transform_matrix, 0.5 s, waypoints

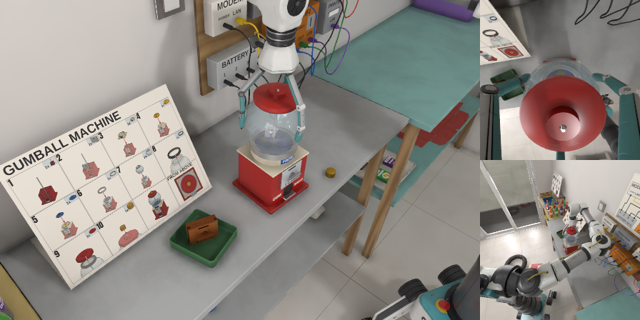R 578 -372 223, 0 0 -100, -98 21 0, 142, tips 0 -74 200, 68 42 200, -67 41 200. Base. Camera 913 324 802, -25 -69 -68, -94 33 0
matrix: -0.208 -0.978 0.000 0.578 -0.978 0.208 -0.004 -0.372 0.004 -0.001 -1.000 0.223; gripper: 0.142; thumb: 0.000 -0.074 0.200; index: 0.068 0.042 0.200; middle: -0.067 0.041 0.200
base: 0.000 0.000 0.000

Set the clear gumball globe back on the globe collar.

matrix: -0.209 -0.978 0.001 0.578 -0.978 0.208 -0.004 -0.372 0.004 -0.002 -1.000 0.215; gripper: 0.127; thumb: 0.000 -0.060 0.202; index: 0.044 0.030 0.203; middle: -0.043 0.031 0.202
